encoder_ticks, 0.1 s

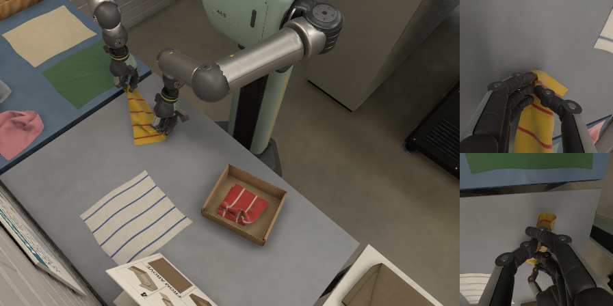R joints 108 57 -127 131 -67 -6 -16, 380 -274 133, 0 0 -100, -100 7 0, 0, tips 0 -3 145, 23 -8 143, 0 13 149, -23 -3 143. L joints 87 -15 -121 98 -67 -27 21, 396 -105 34, 35 -3 -94, 93 -6 35, 0, tips 0 5 143, 23 -11 147, 0 -11 148, -23 -10 146. Torso joints 791. Base. Camera 903 499 1202, -44 -26 -86, -62 78 8
3281,2692,606,3536,1283,1983,1862,0,0,-3,145,23,-8,143,0,13,149,-23,-3,143,3035,1880,670,3168,1282,1741,2284,0,0,5,143,23,-11,147,0,-11,148,-23,-10,146,791,0,0,2048

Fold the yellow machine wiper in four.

3261,2659,610,3463,1290,2031,1826,0,0,13,136,23,-9,143,0,-3,142,-23,-4,143,3016,1872,668,3174,1260,1708,2305,0,0,-5,137,23,-12,147,0,3,142,-23,-11,147,791,0,0,2048
